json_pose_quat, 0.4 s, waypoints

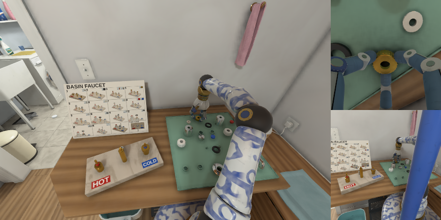R 593 -155 26, 0 0 -100, 97 24 0, 32, tips 0 -25 146, 20 11 147, -21 12 147. Base. Camera 25 139 570, 77 -11 -62, -14 -99 0
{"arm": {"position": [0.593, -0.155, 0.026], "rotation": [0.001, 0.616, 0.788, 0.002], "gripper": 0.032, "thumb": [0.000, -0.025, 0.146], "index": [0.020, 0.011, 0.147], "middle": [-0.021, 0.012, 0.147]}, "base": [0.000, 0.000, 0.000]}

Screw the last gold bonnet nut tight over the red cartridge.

{"arm": {"position": [0.592, -0.154, 0.034], "gripper": 0.017, "thumb": [0.000, -0.014, 0.143], "index": [0.008, 0.004, 0.141], "middle": [-0.007, 0.004, 0.140]}, "base": [0.000, 0.000, 0.001]}
